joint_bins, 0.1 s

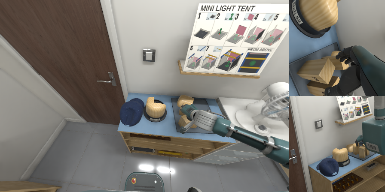R joints 39 74 -66 129 21 -61 34, 456 -270 151, 18 -41 -90, 90 44 -3, 80, tips 15 -1 124, 21 95 126, 4 95 126, -12 95 122, -27 92 108. Torso joints 839. Base. Camera 131 -2 708, 66 3 -75, 4 -100 0

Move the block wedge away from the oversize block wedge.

125 126 127 124 124 133 130 192 128 128 128 128 128 128 128 128 128 128 128 128 127 127 128 128 128 128 128
